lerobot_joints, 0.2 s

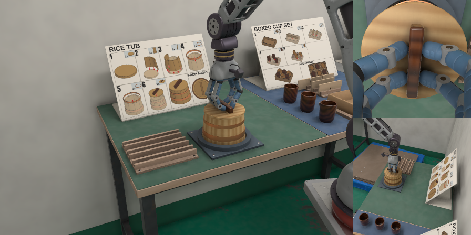R joints 59 23 111 0 48 -84, 550 -422 130, -2 4 -100, 91 41 -1, 13, tips 19 -11 144, 18 18 142, -18 15 141, -18 -13 140. Torso joints 360. Camera 723 543 562, -1 -90 -44, -100 4 -5
{"j1.pos": 59.2, "j2.pos": 23.3, "j3.pos": 110.9, "j4.pos": 0.0, "j5.pos": 48.4, "j6.pos": -83.6, "grip.pos": 11, "thumb_x.pos": 19.0, "thumb_y.pos": -11.2, "thumb_z.pos": 144.5, "index_x.pos": 18.4, "index_y.pos": 18.2, "index_z.pos": 142.4, "middle_x.pos": -18.4, "middle_y.pos": 15.1, "middle_z.pos": 140.6, "ring_x.pos": -18.4, "ring_y.pos": -13.4, "ring_z.pos": 140.3, "t1.pos": 360.3}

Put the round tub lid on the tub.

{"j1.pos": 59.2, "j2.pos": 23.5, "j3.pos": 111.0, "j4.pos": -0.1, "j5.pos": 48.0, "j6.pos": -83.5, "grip.pos": 26, "thumb_x.pos": 19.0, "thumb_y.pos": -26.7, "thumb_z.pos": 142.3, "index_x.pos": 18.4, "index_y.pos": 28.2, "index_z.pos": 141.0, "middle_x.pos": -18.4, "middle_y.pos": 24.4, "middle_z.pos": 139.2, "ring_x.pos": -18.4, "ring_y.pos": -22.6, "ring_z.pos": 138.9, "t1.pos": 360.2}
